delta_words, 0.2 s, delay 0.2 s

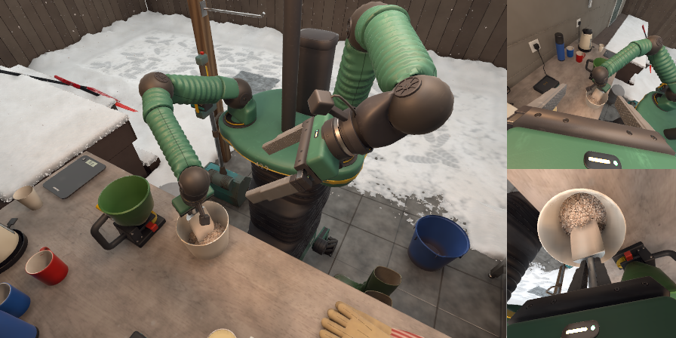R -238 714 532, -27 89 36, -77 2 -64, 18. L -4 367 354, -75 62 22, 26 -3 97, 110. Base. Camera 1750, -4 71 70, 100 6 0

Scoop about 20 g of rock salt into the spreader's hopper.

R right 2 up 15 near 3 tipnear 5 tipright 5 close 18 L near 1 tipaway 0 B500500500
